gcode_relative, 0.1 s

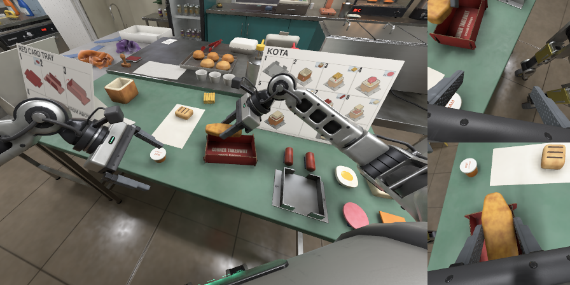R 462 -147 102, 22 61 -76, 94 -34 0, 48. L 365 80 127, -14 -63 -76, -94 32 -9, 110. Base. Head -15 49. Camera 115 -20 463, 63 -16 -76, -25 -97 0

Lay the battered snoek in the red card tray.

T1 G91 G1 X-9.4 Y-10.6 Z-8.0 A0.0 B-0.3 C0.3 S45.0
